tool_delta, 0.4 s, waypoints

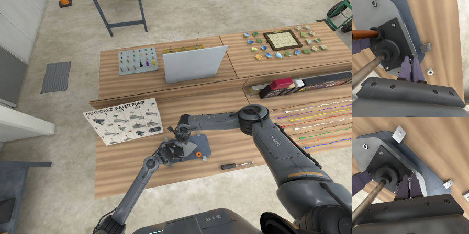R 31 874 154, -3 100 -4, 46 5 89, 9. L -47 875 60, 3 100 4, -39 5 -92, 9. Base. Head -12 69. Camera 967, 0 93 36, 100 0 0

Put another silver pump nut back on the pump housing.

R501500507500501501497 L500499506500500501497 B500500500
